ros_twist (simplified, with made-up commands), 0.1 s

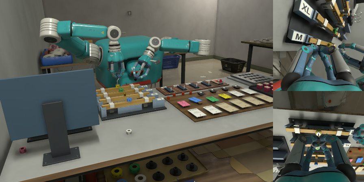R 325 -230 941, 0 0 -100, 79 62 0, 14, tips 0 -14 124, 14 0 123, 0 13 123, -14 0 123. L 328 -112 917, 21 -67 -71, 82 -27 50, 3, tips 0 8 122, 8 0 121, 0 -8 122, -8 0 122. Base. Camera 1358 -677 1241, -83 45 -33, 49 87 -4

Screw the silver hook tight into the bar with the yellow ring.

right_twist: {linear: {x: 0.000, y: 0.000, z: 0.000}, angular: {x: 0.00, y: 0.00, z: 0.00}}
right_gripper: {position: 0.014}
right_thumb: {thumb_x: 0.000, thumb_y: 0.000, thumb_z: 0.000}
right_index: {index_x: 0.000, index_y: 0.000, index_z: 0.000}
right_middle: {middle_x: 0.000, middle_y: 0.000, middle_z: 0.000}
right_ring: {ring_x: 0.000, ring_y: 0.000, ring_z: 0.000}
left_twist: {linear: {x: 0.000, y: 0.000, z: 0.000}, angular: {x: 0.00, y: 0.00, z: 0.00}}
left_gripper: {position: 0.000}
left_thumb: {thumb_x: 0.000, thumb_y: 0.000, thumb_z: 0.000}
left_index: {index_x: 0.000, index_y: 0.000, index_z: 0.000}
left_middle: {middle_x: 0.000, middle_y: 0.000, middle_z: 0.000}
left_ring: {ring_x: 0.000, ring_y: 0.000, ring_z: 0.000}
cmd_vel: {linear: {x: 0.000, y: 0.000}, angular: {z: 0.00}}
